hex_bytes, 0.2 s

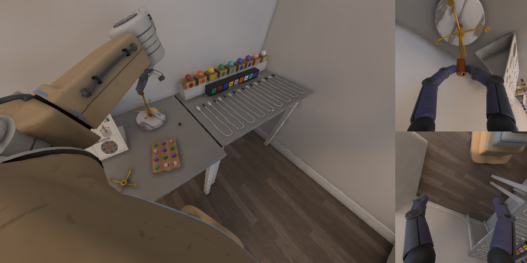R 486 284 -8, 0 100 0, -85 0 53, 126, tips 0 -74 146, 0 74 147. L -285 375 585, -47 88 6, -13 0 -99, 14, tips 0 16 146, 0 -15 146. Base. Head 32 50. Camera 586, 0 77 64, 100 0 0

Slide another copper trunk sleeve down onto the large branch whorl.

8008008008008008000008008008008008008008ED7FD9A7800800800FFF800800800800800800800800800800800
